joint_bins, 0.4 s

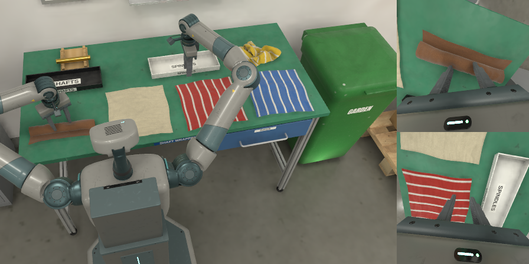R joints 141 44 -126 87 -56 95 -57, 588 -357 990, 0 0 -100, 100 1 0, 43. L joints 126 52 -98 128 -67 92 -79, 452 242 899, 11 1 -99, -44 90 -4, 60. Torso joints 444. Base. Camera -653 -50 2195, 58 -18 -80, -23 -97 5

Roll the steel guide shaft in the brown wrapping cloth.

128 128 128 128 128 128 128 85 130 130 130 135 131 128 133 120 128 128 128 128
